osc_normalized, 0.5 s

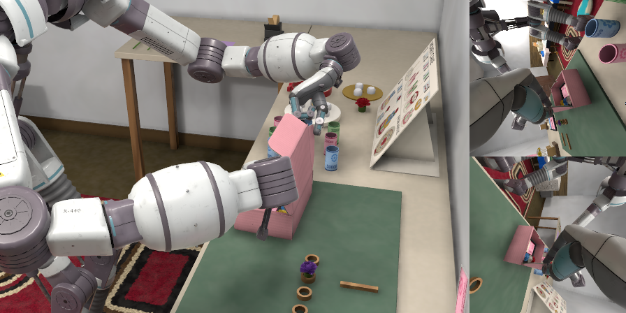R 680 -126 176, 40 71 -58, -87 49 0, 0, tips 21 47 152, 26 66 155, 9 54 91. L 705 170 178, 29 -77 -57, 94 35 0, 0, tips 21 -48 153, 25 -69 155, 8 -55 92. Base. Camera 872 -1222 900, -23 84 -50, 97 25 -2

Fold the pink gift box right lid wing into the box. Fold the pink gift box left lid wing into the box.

[0.000, 0.000, 0.000, 0.000, 0.000, 0.000, 0.99, 0.006, 0.054, -0.034, 0.013, -0.057, -0.031, 0.000, 0.004, -0.037, 0.000, 0.000, 0.000, 0.000, 0.000, 0.000, 1.00, 0.018, -0.136, -0.069, 0.026, 0.126, -0.069, 0.002, 0.004, -0.040, 0.000, 0.000, 0.000]
